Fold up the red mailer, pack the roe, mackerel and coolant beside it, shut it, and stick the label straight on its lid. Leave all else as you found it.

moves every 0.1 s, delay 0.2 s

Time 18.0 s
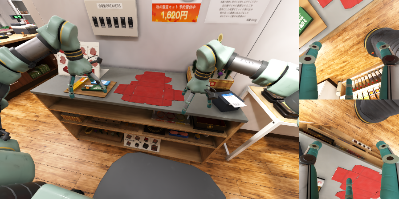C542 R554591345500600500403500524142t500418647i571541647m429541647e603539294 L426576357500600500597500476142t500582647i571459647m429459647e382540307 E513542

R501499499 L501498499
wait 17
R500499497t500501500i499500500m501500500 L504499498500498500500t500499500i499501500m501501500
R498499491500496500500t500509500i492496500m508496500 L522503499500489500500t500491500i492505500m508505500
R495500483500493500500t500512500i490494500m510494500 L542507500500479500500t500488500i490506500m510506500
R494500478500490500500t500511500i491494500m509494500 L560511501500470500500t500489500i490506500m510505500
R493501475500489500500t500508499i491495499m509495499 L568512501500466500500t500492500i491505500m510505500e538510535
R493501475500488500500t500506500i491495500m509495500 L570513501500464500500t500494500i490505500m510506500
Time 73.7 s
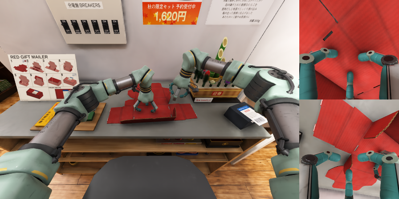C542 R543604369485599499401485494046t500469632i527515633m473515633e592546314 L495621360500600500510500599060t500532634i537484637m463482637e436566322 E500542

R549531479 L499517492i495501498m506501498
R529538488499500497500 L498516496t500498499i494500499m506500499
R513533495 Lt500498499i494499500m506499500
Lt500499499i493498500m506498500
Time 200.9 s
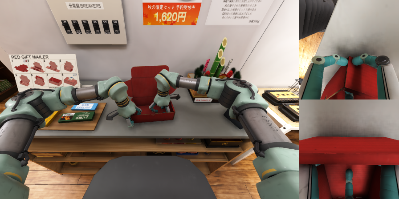C542 R518624358500600501458501409038t500471630i523513629m478513630e577559320 L477620338519598503411516542017t500517630i512494630m483490631e400563312 E500542

L499503497
L500502498499501501500t500486493i489507493m515511489
L500502498499501503500
L500502498499500505500t500486492m516511488
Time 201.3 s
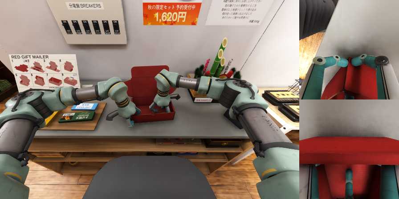C542 R518624358500600501458501409038t500471630i523513629m478513630e577559320 L477621338519598502411516542011t500515629i509494629m487495628e400564312 E500542

L501503498499500505500
hold
hold
hold
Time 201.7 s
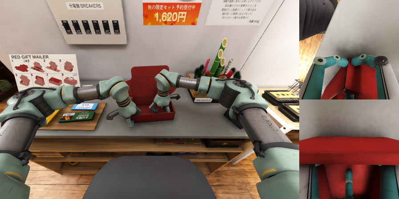C542 R518624358500600501458501409038t500471630i523513629m478513630e577559320 L477620338515599502410513542010t500515630i509494630m487494630e402562313 E500542

R500500497 L500502499
R500490497 L500501499i490508492
R499475498
R500459498
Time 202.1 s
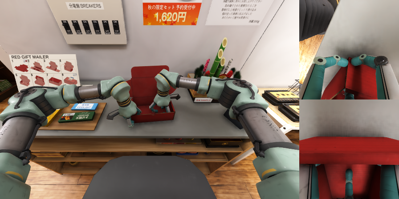C542 R518623358500600501459501409039t500471630i523513630m477513630e577558320 L477620338514599502410512542010t500515630i509494630m487494630e402562313 E500542

R500446499t500499501i502501501m499501501
R500445498
R500459499
R500476499
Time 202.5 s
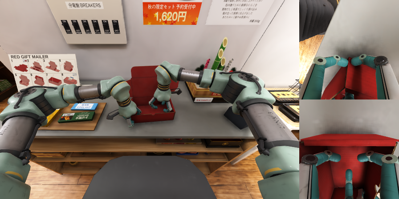C542 R518610357500600500459500409045t500469633i527515633m474515633e578549320 L477620337514599501410512542010t500515631i509494630m488494630e402561313 E500542

hold
Lt500486490i491509492
hold
hold
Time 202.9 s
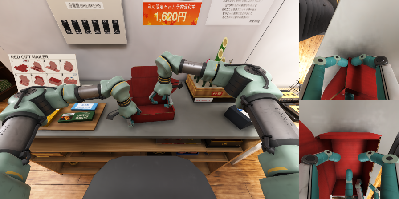C542 R517604357500600500458500409046t500469633i527516633m474515633e577545320 L477620337514599501410512542010t500515631i509494630m488494630e402561313 E500542

hold
R501499499
R502499499
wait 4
R475497497501495508500t500504500i496497500m505497500
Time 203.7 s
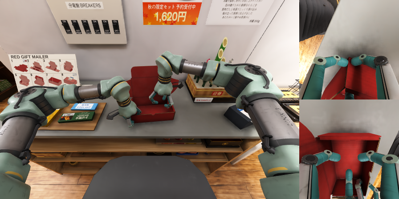C542 R518604357500600500458500409046t500469633i527516633m474515633e578545319 L476620337514599501410512542010t500515631i509494630m488494630e402561313 E500542

R450494496503489516500 Lt500485489i492510492
R427492494504485523500t500504500i495497500
R419490494505483526500t500505500i495498500m505497500
R417490494504483527500t500505500i495498500m505497500
R421490494504483526500i495497500m505497500
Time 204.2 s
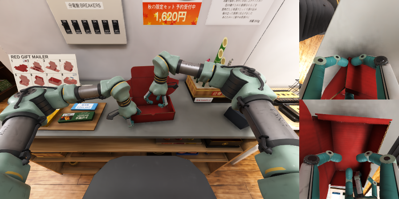C542 R503603356484599502469497405036t500473633i523513633m478512633e572550321 L476620337514599501410512542010t500514631i509494630m488494630e402561313 E500542

R442492496503488519500t500503500i495497500m505497500
R467495497t500503500i495497500m505497500
R488497499502497505500t500504500i495497500m505497500
R497499499501499502500t500504500i495497500m505497500
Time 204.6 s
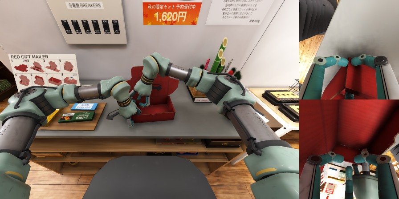C542 R479600355460592501486495401024t500478633i517510633m484509633e564557322 L477620337514599501410512542010t500514631i509494630m488494630e402561313 E500542

R500499499t500504500i495497500m505497500
Rt500505500i495497500m505497500
Rt500505500i495497500m505497500
Rt500505499i495497499m505497499
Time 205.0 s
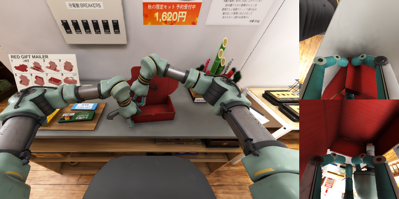C542 R477600355458591501488496401013t500482633i512507633m489506633e564558322 L477620337514599501410512542010t500514631i509494630m488494630e402561313 E500542

Rt500505499i495497499m505498499
Rt500505500i496497500
R498501499t500505500
R492505500t500505500m503499499
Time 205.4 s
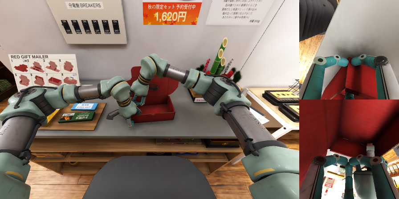C542 R477600355458591501488496401002t500488632i507504633m494503633e564558322 L477620337514599501410512542010t500514631i509494630m488494630e402561313 E500542

R488508501t500503499i497499498m502499498
R490509501t500503498i494497496m506497496 Li493510493m515511487
R495507500
R499506499
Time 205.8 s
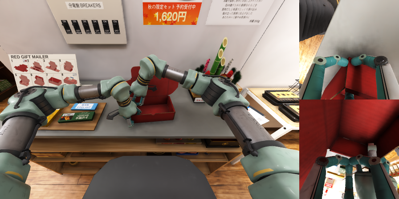C542 R475602355458591501488496401000t500492633i507504635m494504634e561559323 L477620337514599501410512542010t500514631i509494630m488494630e402561313 E500542

R500506499i494497496
R501508499 L501502499
R501509499m505497496 L500503499
R501511499i495497496 L500504499
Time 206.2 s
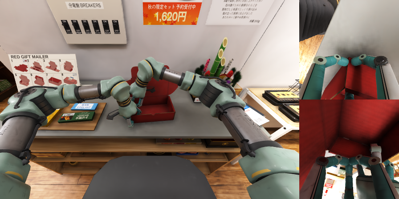C542 R474604356458591501488496401000t500492633i506503634m494503634e561560323 L477620337514599501410512542010t500514631i510496630m488494630e402561313 E500542

R501513499m504497497 L500505499
R501514500i496497497 L501506499
R502515500t500502499i497497498 L501507499
R501516500
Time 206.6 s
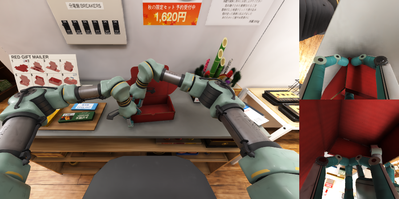C542 R474605356457591502488496401000t500492632i505503633m494503633e561561323 L476621338514599502410512542010t500514630i510496630m488494630e402562313 E500542

R501517500t500501500i498497499m504498499
Ri499497499 Lt500487490
Rm504498498
Ri500497500m504498499
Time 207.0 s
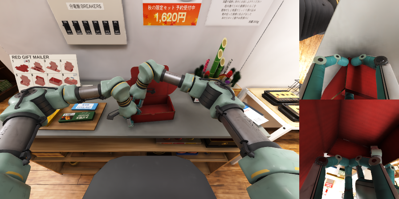C542 R474606357457590502488496401000t500492631i504503631m493502632e561562324 L476621338514599502410512542010t500514630i510496630m488494630e402562314 E500542

Rt500500501
Rm504498499
Ri501497500m503498499 Lt500488492i493506495m513510489
L501503498501500498500t500495497i497502498m505504496
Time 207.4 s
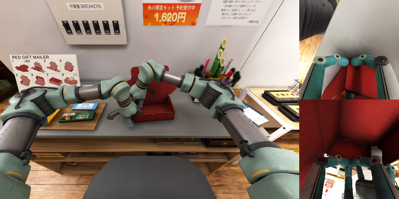C542 R474606357457590502488496401000t500492630i504504630m492502631e561562324 L476621338514599502410512542010t500514629i510496629m488494630e402562314 E500542

R501515500 L501500498503500495500t500501500i501500500m499500500
R502516499m503498500 L502499498505499495500t500502500i502499500m498499500
R502517499t500499502 L503497499506499497500t500503500i503498500m497498500
Ri502496501 L503496501507499499500
R501516499m503498500 L503495503507499500500t500502500
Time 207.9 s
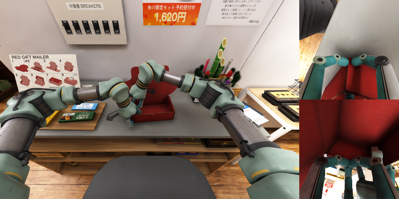C542 R474606357457590501488496401000t500492629i504504629m492502631e561562323 L477621338517598504410514542012t500516629i511496629m487494630e400563312 E500542

L502495504506499500500
Ri502497501 L501496503
R500516499i502497502 Lt500499499
L500498502501500500500t500498499
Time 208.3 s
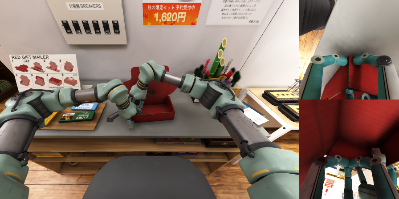C542 R475607357457590502488496401000t500492629i504504629m491502630e561563323 L477620338518598512410512542018t500520630i513494629m485492630e400563312 E500542

R500514499 L499498500501500500500
R499511499t500499503 L499496498
R499508499 L498491496t500498499m499501501
R498505499i502498502 L498485495t500498499
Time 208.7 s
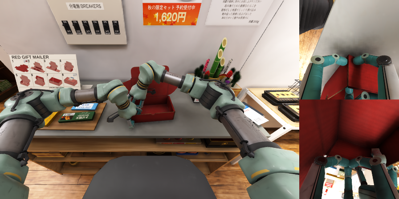C542 R475607357457590501488496401000t500492629i504504629m491502630e561563323 L477620339518597513410511542018t500519630i513494629m485492630e400563312 E500542

R498502499 L497475495501499500500
R498500499t500498502 L497466495503499501500
R498498498m502498500 L497456495505499501500m499500500
R499495498 L497452493506499501500t500501501i502499501
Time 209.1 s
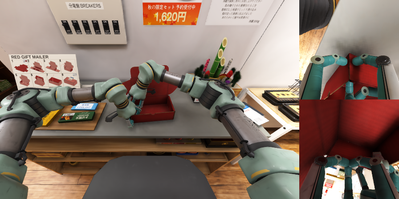C542 R474606356458591501488495401000t500492630i505504630m492502631e561562323 L477615337518597514410510542016t500517629i513494629m485493631e398559311 E500542

R501489498t500503499i497497498m505497497e499498500 L498462494t500501502i503498502m499498501
R504481499500501500500t500510495i488493491m514493490 L499476495t500502502i503497502
R518474500499504498500t500515490i481489482m521490481 L500490497t500502502i502497502m499498501
R534471501497510496500t500516489i481488481m521489480 Lm499499501
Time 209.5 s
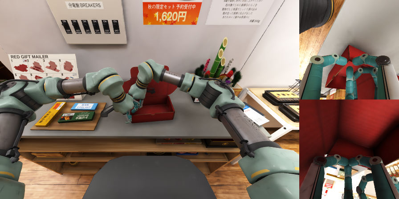C542 R474605356458591501488495401000t500490631i506503631m492501632e561561322 L476603336517596520409508541018t500518630i514493630m484493631e398552310 E500542

R549472498494518492500t500502502i501500502m501501501 Lt500501501i501499501m499499501
R558475494492525488500i500500502
R562481487490530485500t500503501m502501501
R562486483490531484500t500502498i497497498m505499497
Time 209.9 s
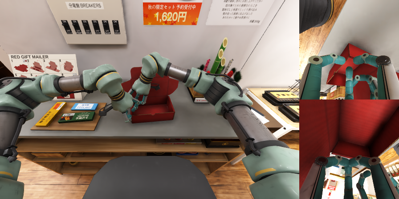C542 R482598356461592502479494402000t500492631i505503631m494501632e566556322 L476601335517596520409507541022t500520632i516491632m483491632e398551310 E500542

R547491485492524488500
R529495490
R512498495498506497500m505498497
hold
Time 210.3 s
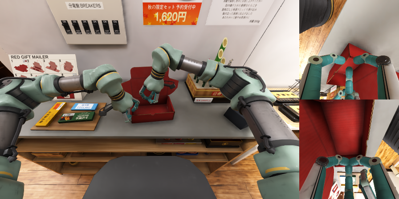C542 R501593352476597503449490415000t500492633i506504633m493503634e577548320 L476601335517596520409507541023t500520632i517490632m483490632e397551310 E500542

hold
hold
R523511506502493492500t500501499i498498498m503499498 L485487499500495498500t500508500i507496500m493496500
R543524512504488485500t500492501i507503499m494504499 L469476501499490495500t500512502i510494501m490494501
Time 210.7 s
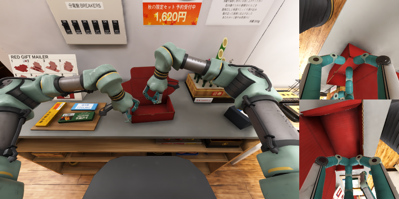C542 R504593351479598502444490418000t500492633i506504633m493503634e578547319 L476601335517596520409507541023t500520632i517490632m483490632e397551310 E500542

R547542517505485481500t500483501i517510500m484510500 L454472512497480490500t500510501m491495500
R534554515504487483500t500479500i520511500m481512499 L448476525496472486500
R517565512503491489500i516509500m484510500 L447484543494466483500
R507569508 L449488556494464482500
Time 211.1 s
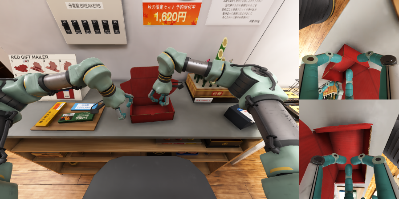C542 R515601355492600504453500412020t500480634i515508633m485508633e581546319 L467595337520596521405513529044t500531633i525485633m474485633e390550306 E500542

R503558504i503502500m497502500 L455491562495468484500
R502540500i501501500 L463490565496474487500
R501523499 L472490566498484492500
R501514498 L479491568
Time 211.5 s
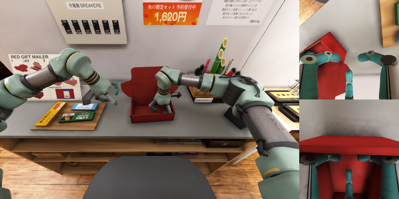C542 R518621357500600505458504409046t500469633i527515632m473515633e579555319 L452591354530593524406532493046t500531633i526485633m473485633e382554298 E500542

R501512499m500501501 L490494572
Rt500499500m500501501 L502497574
Rt500502500i498500501m503499500 L522501563
Rt500503499i495498500m505498499 L537503546
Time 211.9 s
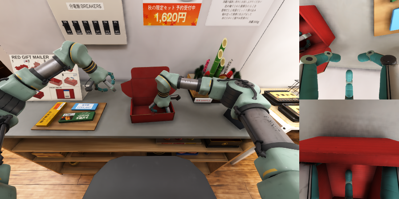C542 R518624358499600506458505409045t500469632i527514630m473514631e579558320 L445589377532591525409537482046t500531633i526485633m473485632e387553304 E500542

Rt500503500i495498501m505498500 L535503526
L524501512
Ri499500503m500500502
Rt500500501i501501503m498501502
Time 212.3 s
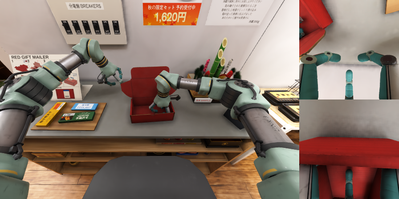C542 R517624358499600506458505409038t500471631i523513628m478513629e578558320 L454590391532591525409537483046t500531633i526485633m473485633e404551315 E500542

Ri502501504
Rt500499502m497502503
Rt500498502i503502504 L504500498
L508502495500501500500
Rm496502503 L508502488499501500500
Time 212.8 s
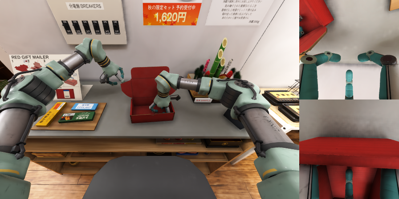C542 R518624358499600506458505409038t500472631i523513628m478513629e579559320 L455590391532591526409537483046t500531633i526485633m473485633e405551315 E500542

L504500478497501500500
L500498468494501499500
L501498459491500499500
L505499456489500499500
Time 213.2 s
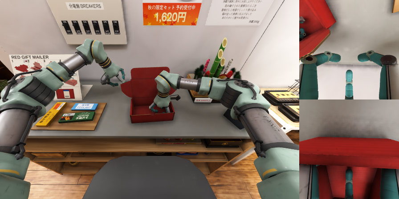C542 R518624358499600506458505409038t500472631i523513628m478513629e579558320 L457590387532592524408536483046t500531633i526485633m473485633e402552314 E500542

L510501458488500499500i501500499
L514503465487501499500
L517504473487501499500
L520504480489501499500i503499500
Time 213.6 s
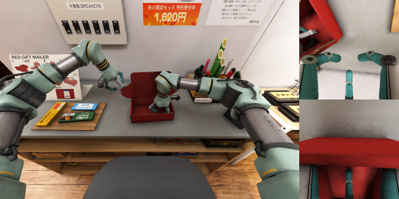C542 R518624358499600506458505409037t500471631i523512628m478513629e579559320 L458590374533593514409536479045t500531633i525485632m473485633e398552311 E500542

L522502486i504499501
L521500491
L521499494499500500500i504499501
L511499494
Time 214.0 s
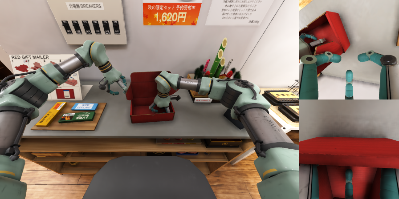C542 R518624358499600506458505409037t500471631i523512628m478513629e579559320 L464592368534594503409534475045t500531633i526485632m473485633e401552313 E500542

L496499490i502498501
L478499482
L464499472
L464499470i500499501
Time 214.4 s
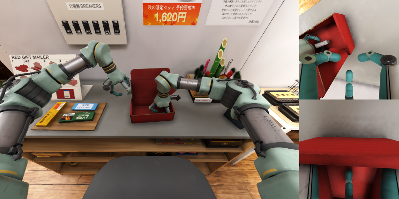C542 R517624358499600506458505409037t500472631i523513628m478513629e579559320 L466592365534594503409534475047t500531633i528485632m473485633e399553312 E500542

L474499478i499500500
Li498501499
Li498501499
hold
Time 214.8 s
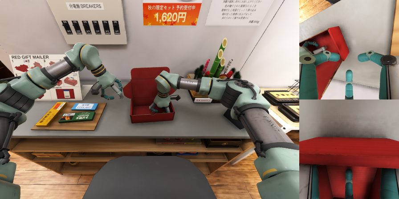C542 R518624358500600506458505409037t500471631i523513628m478513629e579559320 L457592358534594503409534475048t500531633i529484633m473485633e391554306 E500542

hold
R501499498t500503500i497499502m502499501 L505497475503512503500
R501488498t500508498i490495498m510495497 L510495451506523506500
R501474498t500514494i483491493m517491491 L516494439509534509500
